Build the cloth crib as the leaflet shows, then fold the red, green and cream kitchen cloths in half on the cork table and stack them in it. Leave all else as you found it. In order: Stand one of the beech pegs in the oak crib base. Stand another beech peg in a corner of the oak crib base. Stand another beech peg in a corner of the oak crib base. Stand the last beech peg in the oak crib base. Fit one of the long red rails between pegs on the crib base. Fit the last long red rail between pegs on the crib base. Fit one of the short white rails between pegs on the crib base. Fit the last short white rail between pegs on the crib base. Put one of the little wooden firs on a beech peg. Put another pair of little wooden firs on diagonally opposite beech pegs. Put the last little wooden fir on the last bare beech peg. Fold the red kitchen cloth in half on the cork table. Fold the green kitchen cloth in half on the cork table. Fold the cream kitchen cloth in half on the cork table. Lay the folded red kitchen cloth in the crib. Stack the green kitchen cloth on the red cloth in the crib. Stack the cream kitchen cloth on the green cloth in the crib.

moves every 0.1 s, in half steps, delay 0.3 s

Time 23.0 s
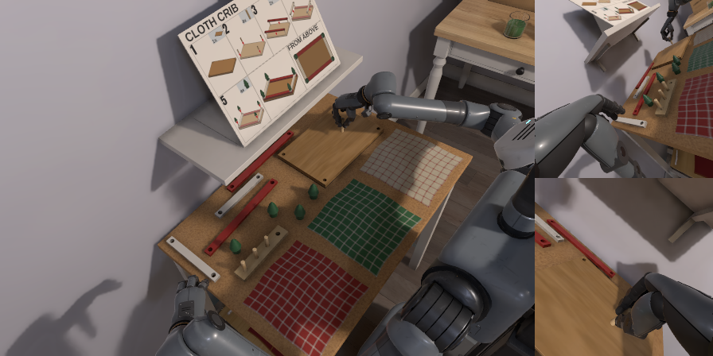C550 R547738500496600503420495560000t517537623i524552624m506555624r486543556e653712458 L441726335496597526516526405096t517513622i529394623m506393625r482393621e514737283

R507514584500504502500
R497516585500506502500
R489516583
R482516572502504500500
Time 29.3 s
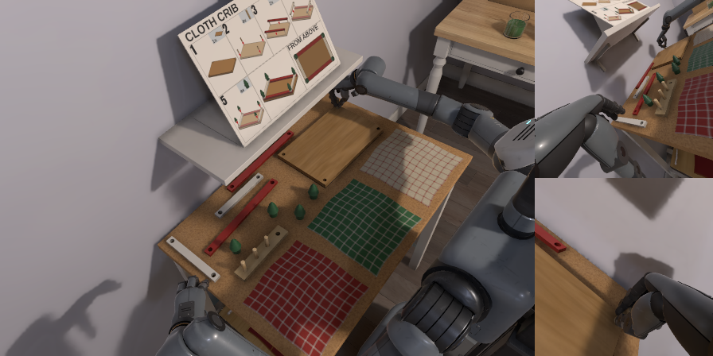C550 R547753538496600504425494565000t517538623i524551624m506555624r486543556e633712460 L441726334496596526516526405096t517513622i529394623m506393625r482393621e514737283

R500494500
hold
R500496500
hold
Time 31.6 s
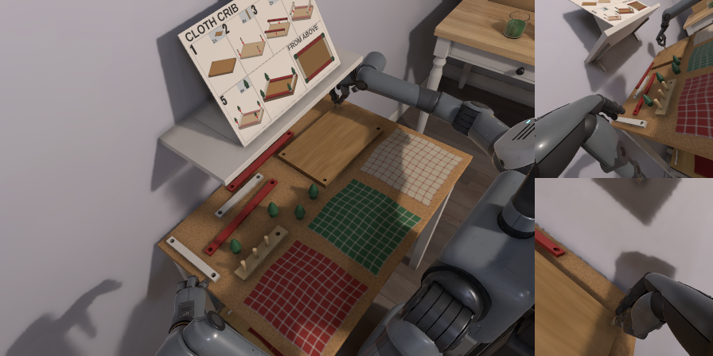C550 R547749538496600503425495566000t517538623i524551624m506555624r486543556e633711460 L441726334496597526516526405096t517513622i529394623m506393625r482393621e514737283

R500508498
R500506500
R500504500
hold
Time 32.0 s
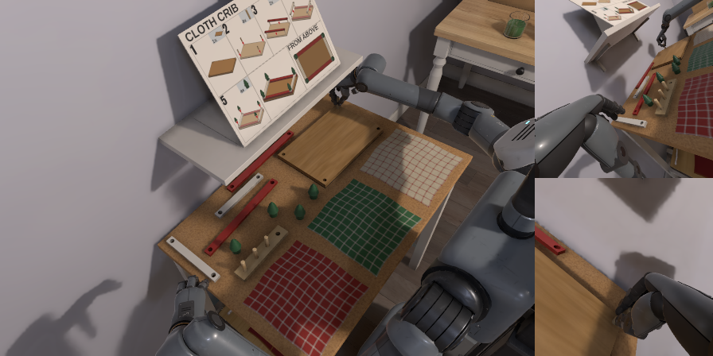C550 R547751538496600503425495566000t517538623i524551624m506555624r486543556e634711460 L441726334496597526516526405096t517513622i529394623m506393625r482393621e514738283

hold
hold
Rm500477485
R500502500
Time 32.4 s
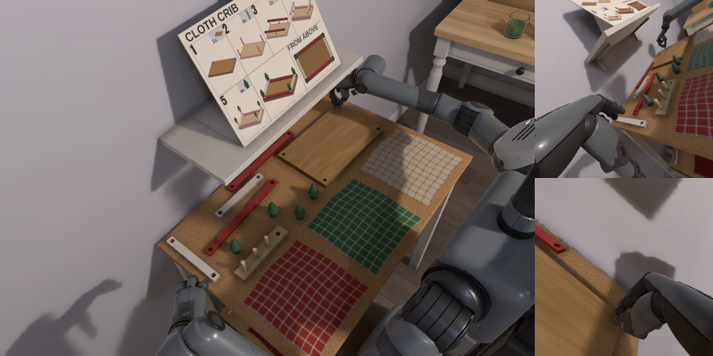C550 R547752538496600503425495566000t517538623i524551624m506555624r486543556e633711460 L441726334496597526516526405096t517513622i529394623m506393625r482393621e514738283

R500504500
R500504498
R500504500
R502506500
R500508500
R500510500
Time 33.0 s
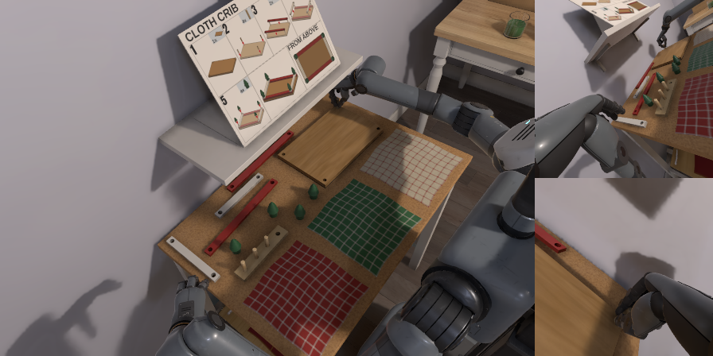C550 R547753538496600504425495566000t517538623i524551624m506555624r486543556e633711460 L441726334496597526516526405096t517513622i529394623m506393625r482393621e514738283

R500512500
hold
R502512500
hold
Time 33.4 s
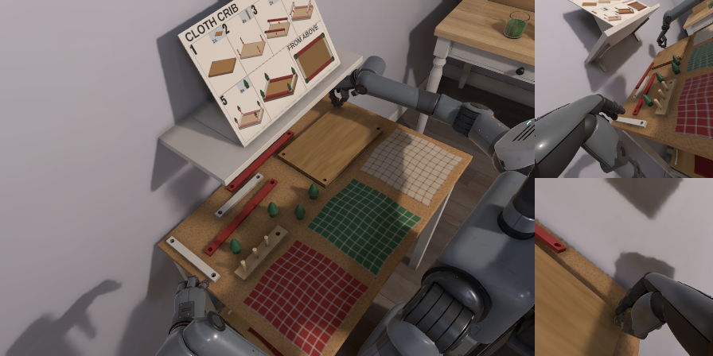C550 R547753538496600504425494565000t517538623i524551624m506555624r486543556e633711460 L441726334496596526516526405096t517513622i529394623m506393625r482393621e514738283

hold
R500514500
R500518500
R502520500
R502522500
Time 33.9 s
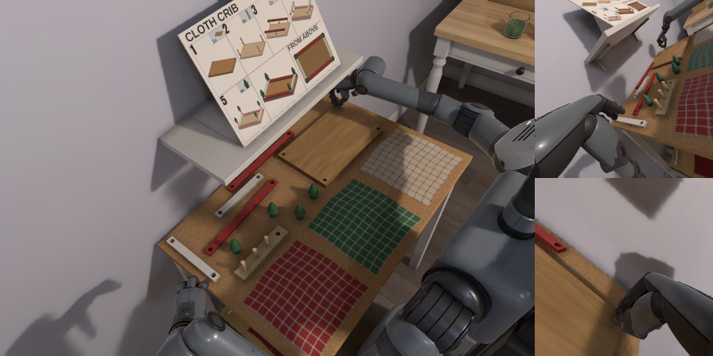C550 R547753538495600504425494565000t517538623i524551624m506555624r486543556e633712460 L441726334496596526516526405096t517513622i529394623m506393625r482393621e514738283

hold
Rt505531485i499488495
hold
hold
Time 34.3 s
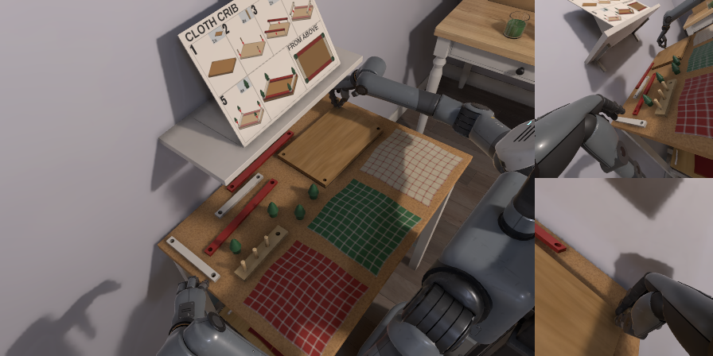C550 R547753538495600504425493565000t517538623i524551624m506555624r486543556e633712460 L441726334496596526516526405096t517513622i529394623m506393625r482393621e514738283

R502524500
R502528502
R502530502
R502532500
Rt505532484i499484492m500482491
R502532502
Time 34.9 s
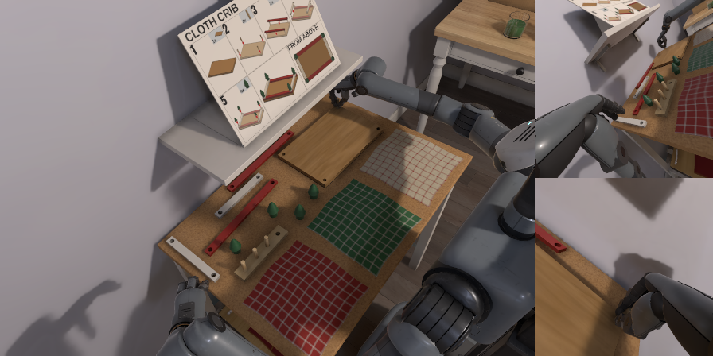C550 R547753538495600505425493565000t517538623i524551624m506555624r486543556e633712460 L441726334496596526516526405096t517513622i529394623m506393625r482393621e514738283

hold
hold
R502536502
R502538502
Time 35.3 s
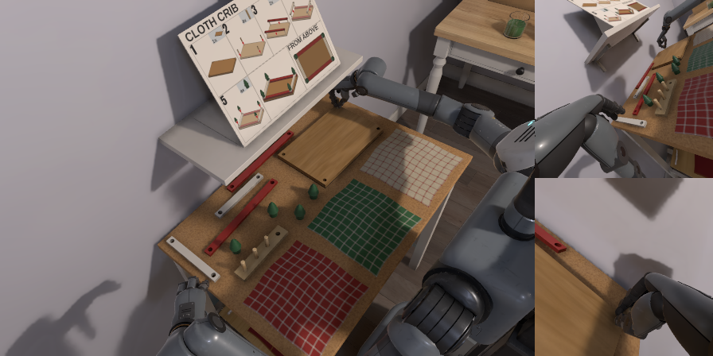C550 R547753538495600505425493565000t517538623i524550624m506555624r486543556e633712460 L441726334496596526516527405096t517513622i529394623m506393625r482393621e514738283

R502540502
R502544502
hold
hold
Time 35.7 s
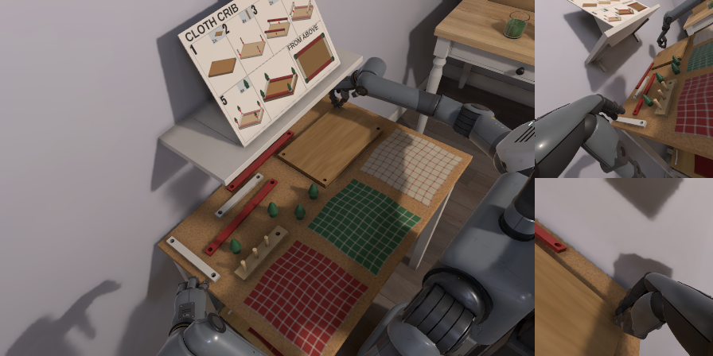C550 R547753538495600505425493565000t517538623i524550624m506556624r486543556e633712460 L441726334496596526516527405096t517513622i529394623m506393625r482393621e514738283

hold
R502524502
R502520502
R502516504
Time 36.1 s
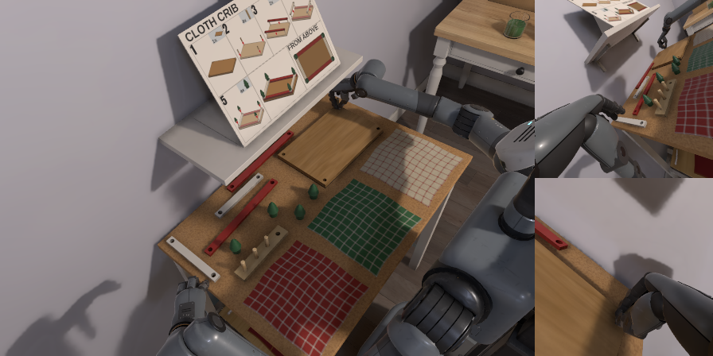C550 R547755538495600504425493565000t518539622i524547623m506556625r486543556e633713460 L441726334496596526516526405096t517513622i529394623m506393625r482393621e514738283

R502512502
R502508502
R500504502
R500502502
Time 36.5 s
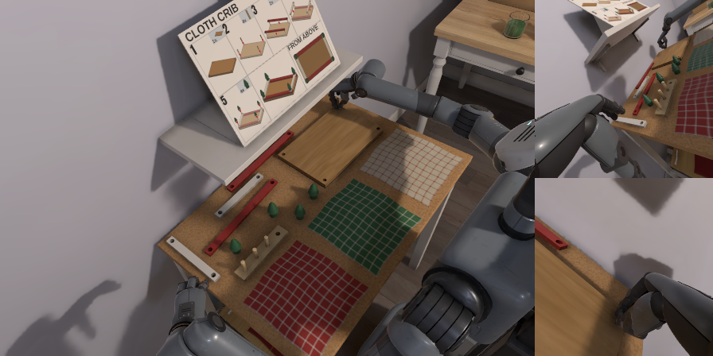C550 R547755538495600504425494565000t518539622i524547623m506556625r486543556e633713460 L441726334496596526516526405096t517513622i529394623m506393625r482393621e514738283

R500500502
hold
hold
R500498500t503525489i499491496m500483491
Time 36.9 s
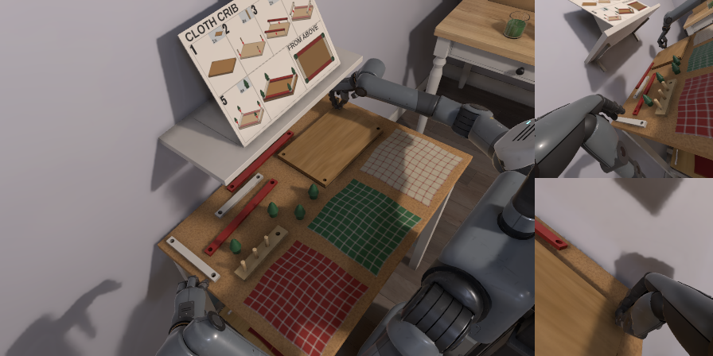C550 R547755538496600503425495565000t517539622i524547623m506557626r486543556e633712460 L441726334496597526516526405096t517513622i529394623m506393625r482393621e514738283

R500496500t503522491i499492497m500484492
R500494502
R500492500
Rt504524489i499492495m500484491
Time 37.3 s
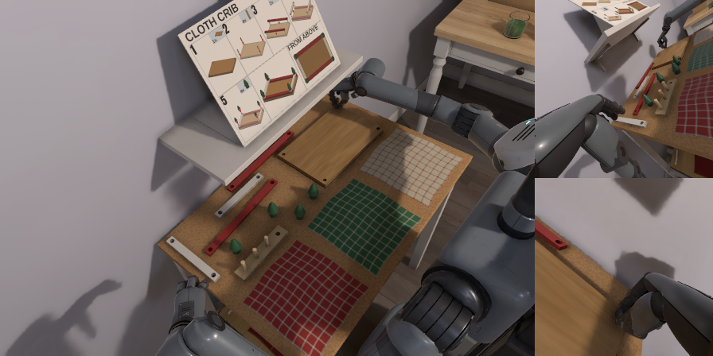C550 R547755538496600503425495566000t517539623i524547623m506557626r486543556e633712460 L441726334496597526516526405096t517513622i529394623m506393625r482393621e514738283

Rt504523490i499492496
hold
Ri499492496
hold
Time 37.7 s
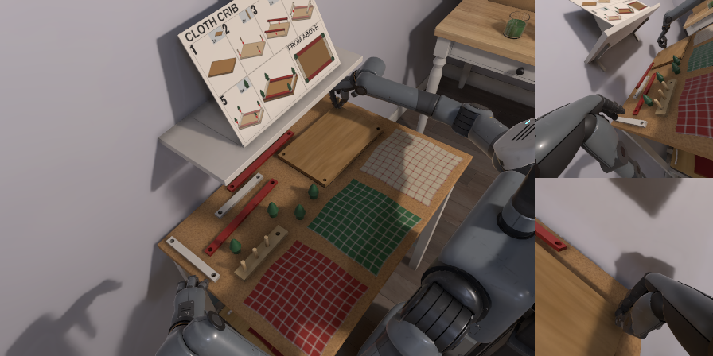C550 R547754538496600503425495566000t517538623i524547623m506557626r486543556e633712460 L441726334496597526516526405096t517513622i529394623m506393625r482393621e514738283

R500502500
R500506500
R500506500
R502506500
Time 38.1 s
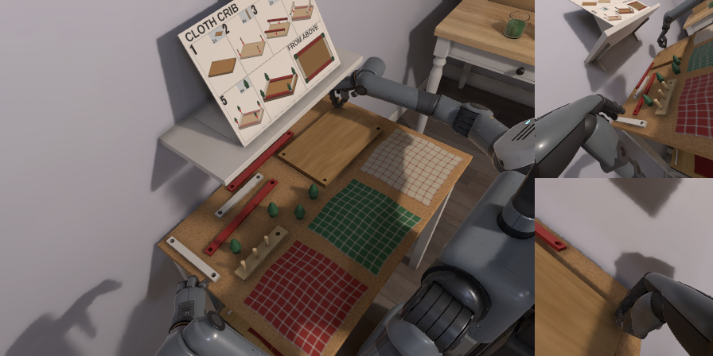C550 R547754538496600503425495566000t517538623i524547623m506557626r486543556e633712460 L441726334496597526516526405096t517513622i529394623m506393625r482393621e514738283

hold
hold
hold
R500502500
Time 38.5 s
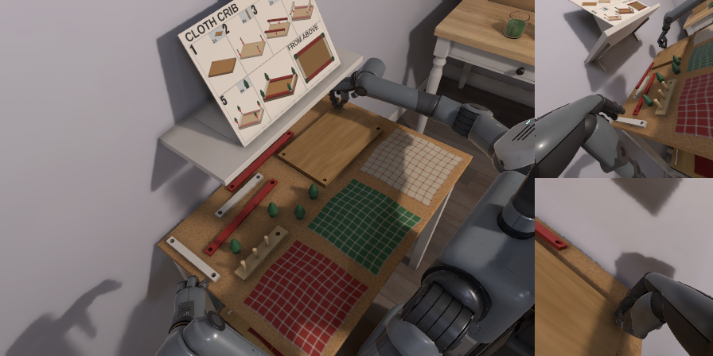C550 R547755538496600503425495565000t517538623i524547623m506557626r486543556e633712460 L441726334496597526516526405096t517513622i529394623m506393625r482393621e514738283

Rt503517493i500494497m500488494
Rt501506498i500498499m500496498
Rt500499500i500501500m500501500
Rt500499500m500501500
Rt500499500i500502500m500501500
Rt501498499i500504500m500501499
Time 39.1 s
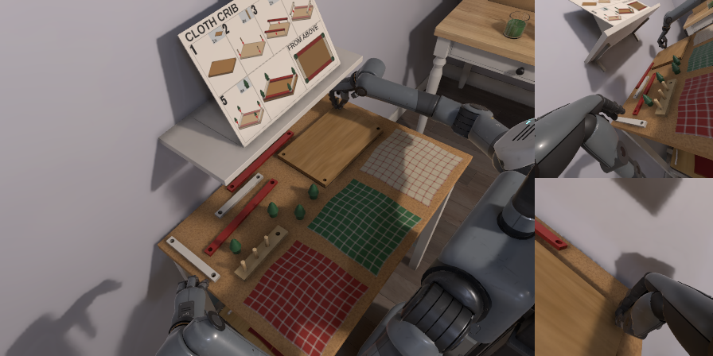C550 R547755538496600503425495566000t517538623i524548623m506558626r486543556e633712460 L441726334496597526516526405096t517513622i529394623m506393625r482393621e514738283

Rt501495500i501510501m500505499r500499502
Rt500489500i502517501m500511498r500499505
Rt500485501i502522501m500515499r500499505
Rt500483501i502521501r500499505
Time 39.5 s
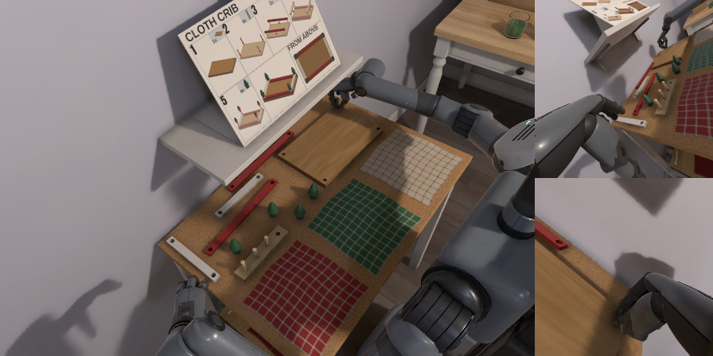C550 R547755538496600503425495566004t517535623i524549622m506561626r486543556e633712460 L441726334496597526516526405096t517513622i529394623m506393625r482393621e514738283

Rt500485500i501511501m500505500r500499505
Rt499488500r500499504
Rr500499503
hold
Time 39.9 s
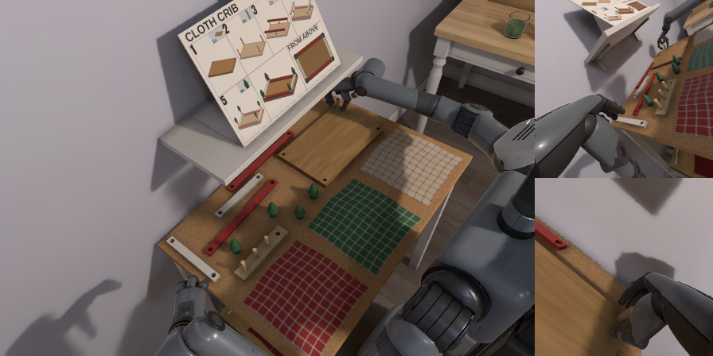C550 R547755538496600503425495566038t517520623i526574624m506575625r487541563e633712460 L441726334496597526516526405096t517513622i529394623m506393625r482393621e514738283

hold
Rt500498500
Rt500499500
Rt500500501
R502494500t500501501
R502486500502500502500
R500474500504500504500t500503500
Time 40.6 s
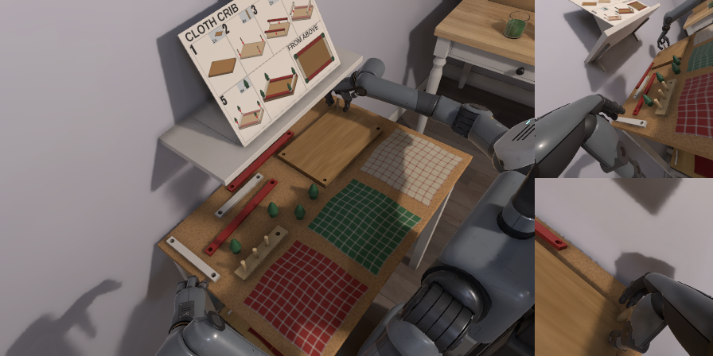C550 R547755538496600503425495566046t517513623i526575624m506575625r487540566e633712460 L441726334496597526516526405096t517513622i529394623m506393625r482393621e514738283

R500466500504500504500t500505500
R502460500504500506500
R504460502507500507500
R506472503509500511500
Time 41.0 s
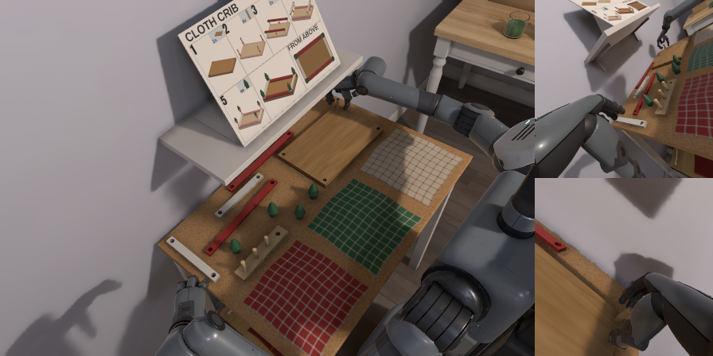C550 R547751538495600505425493565044t517515624i526575624m506575625r487540566e635712460 L441726335496597526516526405096t517513622i529394623m506393625r482393621e514738283

R508484505509500513500
R508492505509500513500
R506494503509500511500
R504496502507500507500
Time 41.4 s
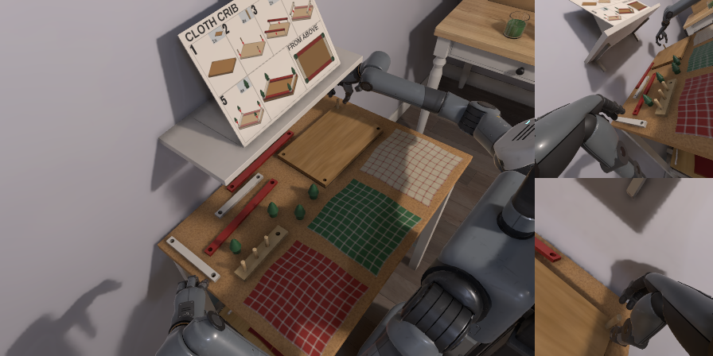C550 R548744538489599510425486565041t517518624i526575624m506575625r487540566e639711460 L441726334496597526516526405096t517513622i529394623m506393625r482393621e514738283

R504498502504500506500
R502498502
hold
hold
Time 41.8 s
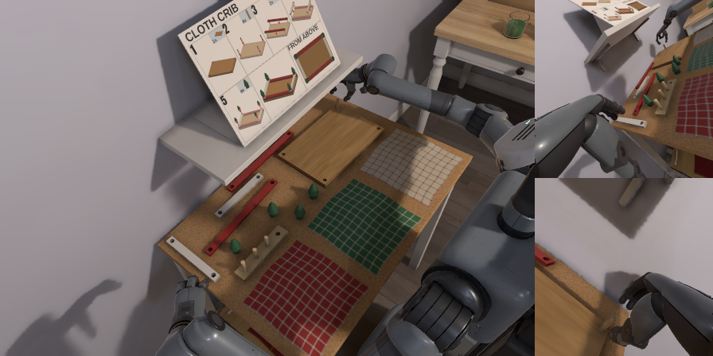C550 R549743539482597516427476564041t517518624i526575624m506575625r487540566e644713459 L441726334496597526516526405096t517513622i529394623m506393625r482393621e514738283

hold
Rt504502500i500504501
Rt529516498i502517500m500513503r500500507
Rt549537486i504541492m500537501r500509533
Rt547556469i506555478m500559490r497549552
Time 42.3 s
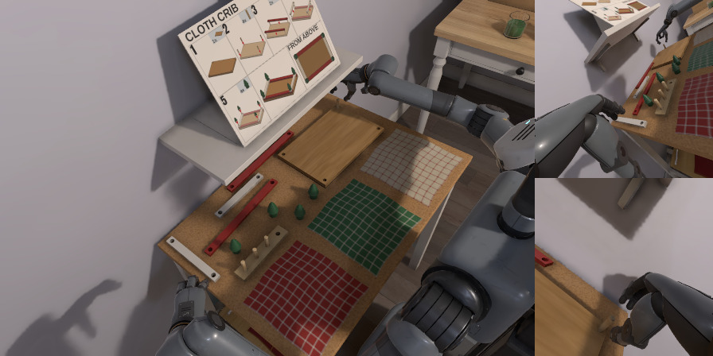C550 R549743540480597517427474563041t517518624i526576624m506575625r487540566e644714459 L441726334496597526516526405096t517513622i529394623m506393625r482393621e514738283

Rt520564457i505543477m500557479r492592530
Rt493550464i503522484m500533482r492590499
Rt486528480i501509492m500513489
Rt490509496i500500501m500502498
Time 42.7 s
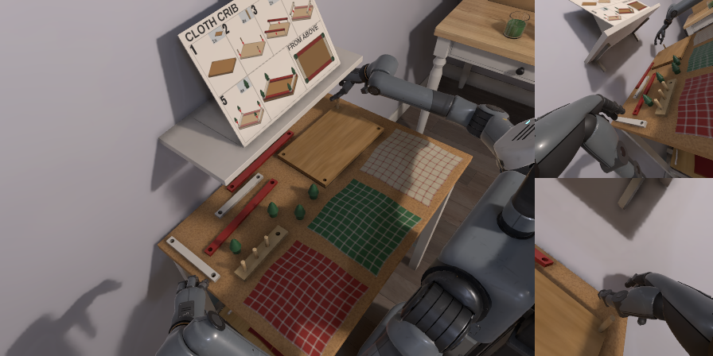C550 R549743540480597517427474563046t573562604i531625612m506625622r486566615e644714459 L441726334496597526516526405096t517513622i529394623m506393625r482393621e514738283

Rt496494505i497478517m500480513r500497502
Rt493479512i494445528m500434515r504457517
Rt483466511i492425520m500406483r508414500
Rt471457502i494436506m500425455r507414463
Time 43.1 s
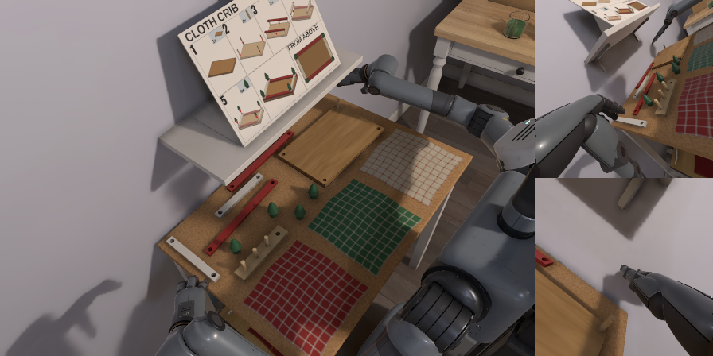C550 R549743540480597517427474563022t561599579i532633607m506642612r479639603e644714459 L441726334496597526516526405096t517513622i529394623m506393625r482393621e514738283

Rt471463496m500465458r504448452
Rt480477493
Rt489490496i500495499m500498493
Rt496497497i500495499m500500495r500499494
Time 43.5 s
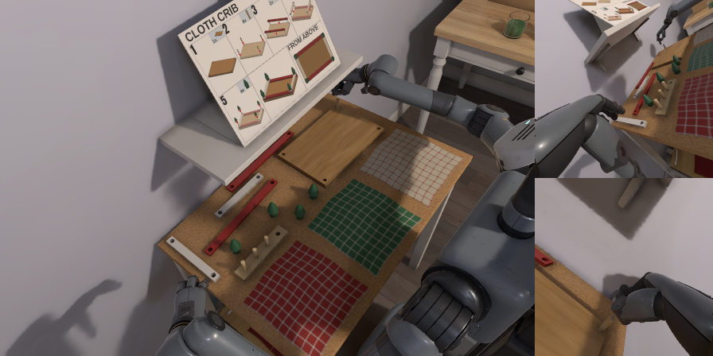C550 R549743540480597517427474563000t539561587i525559627m506547588r487545590e644714459 L441726334496597526516526405096t517513622i529394623m506393625r482393621e514738283

Rt498498498i500496499r500500495
R502502498t499499498i500498500
R504504496i500497499
R506504496
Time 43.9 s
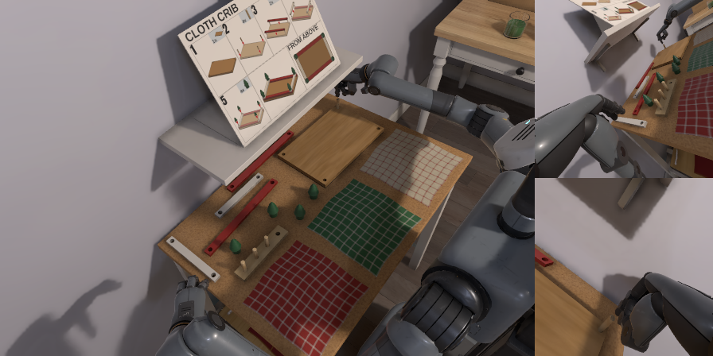C550 R549743540480597517427474563000t524544581i524550625m506544575r487540568e644714459 L441726334496597526516526405096t517513622i529394623m506393625r482393621e514738283

R506504496
R504506496
R502508498
R500508500
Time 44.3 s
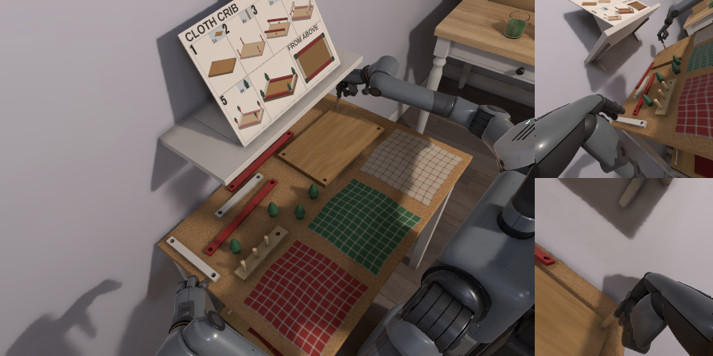C550 R550743539480597517427474564000t523544581i524548624m506544575r487540567e645714459 L441726334496597526516526405096t517513622i529394623m506393625r482393621e514738283

hold
hold
hold
R500502500
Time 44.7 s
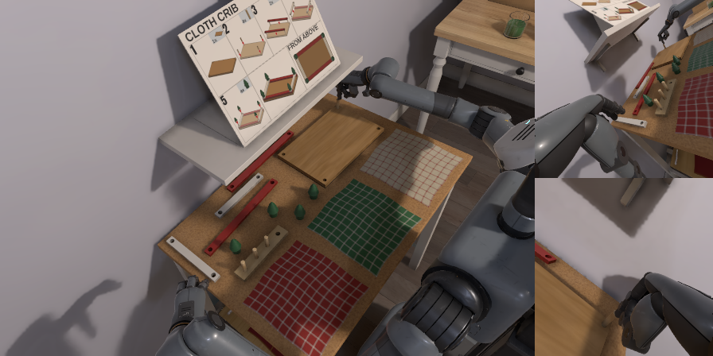C550 R550745539480597517427474563000t523544581i524548624m506544575r487540567e646715458 L441726334496597526516526405096t517513622i529394623m506393625r482393621e514738283

R500504500
R500506500
R500510500
R500514500
R500518500
R500522500
R502526502
R502530502
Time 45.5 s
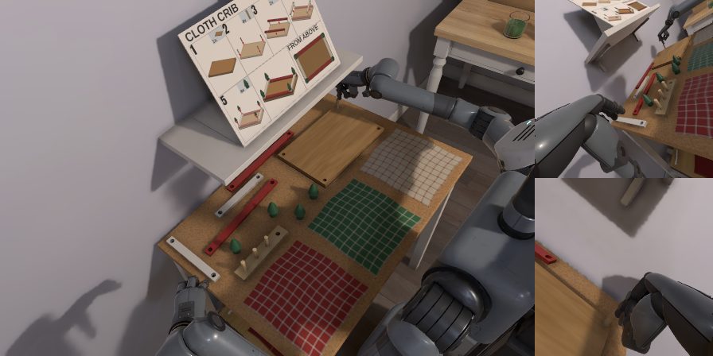C550 R550745538480596517427473563000t523544581i524548624m506544575r487540567e646715458 L441726334496596526516526405096t517513622i529394623m506393625r482393621e514738283

R500532502i500498499
R500534502
hold
R502534502
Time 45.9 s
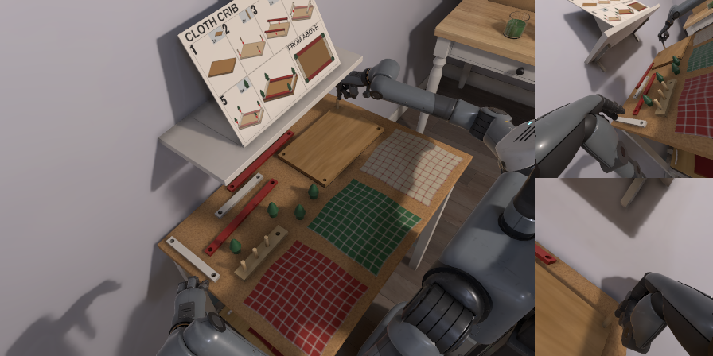C550 R550745538479596518428472563000t523544581i524548624m506544575r487540567e646716458 L441726334496596526516526405096t517513622i529394623m506393625r482393621e514738283

hold
hold
R500532502
R500530502
R502526502e502496500
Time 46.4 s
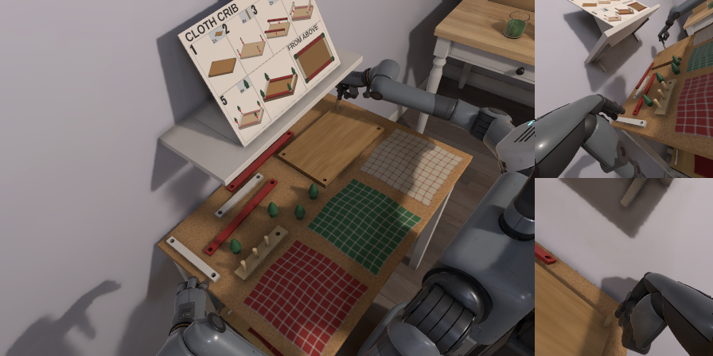C550 R550745538478596518428472563000t523543581i523547624m506544575r487540567e646716458 L441726334496596526516527405096t517513622i529394623m506393625r482393621e514738283

R502522502i500499500
R500516502i500500499
R500510500i500501500
R500504500
R500498502500500498500i500502501
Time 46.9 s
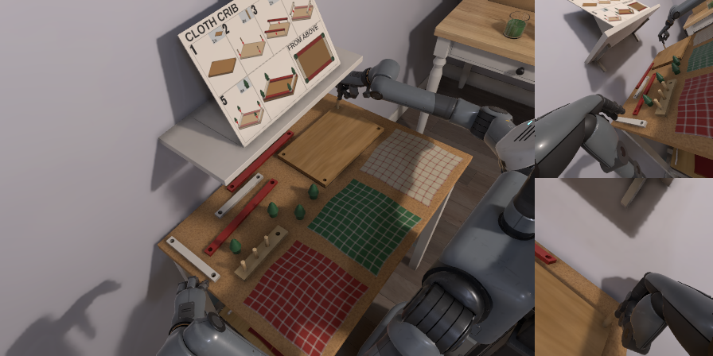C550 R550745538479596517428473563000t523543581i523547624m506544575r487540567e646714458 L441726334496596526516526405096t517513622i529394623m506393625r482393621e514737283

R498496504
R494494504i500501500
R490496505i500499500
R492498505
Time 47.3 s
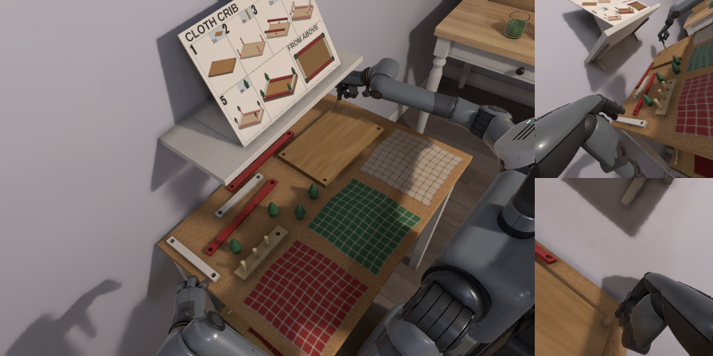C550 R550745539480597517427474563000t523543581i524547624m506544575r487540567e646714459 L441726334496597526516526405096t517513622i529394623m506393625r482393621e514737283

R496502502
R498502500
R500502500
hold
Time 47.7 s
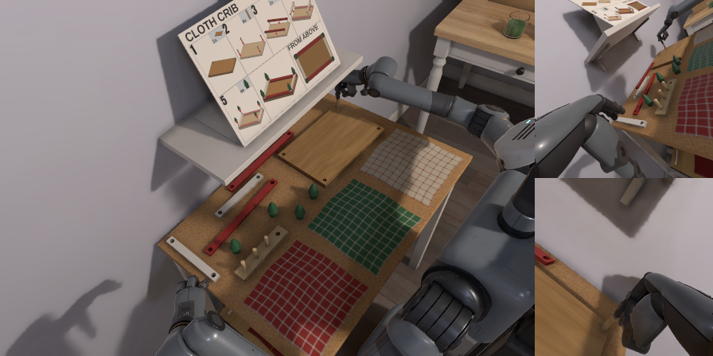C550 R549744540480597517427474563000t523544581i523547624m506544575r487540567e644714459 L441726334496597526516526405096t517513622i529394623m506393625r482393621e514737283

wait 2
R500502500
R500506500
R500508500
R500510500i500499500
